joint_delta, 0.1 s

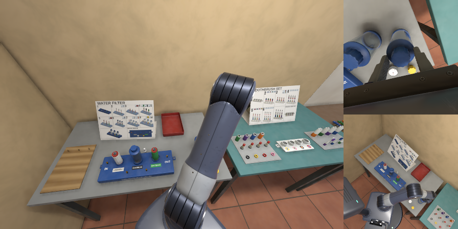R joints 71 41 93 0 46 -27, 200 -413 127, 0 1 -100, -70 -72 0, 55. Torso joints 586. Base. Camera 5 99 790, 58 -46 -67, -63 -78 0

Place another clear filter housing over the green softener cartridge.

R500499502502498498500 B500500500
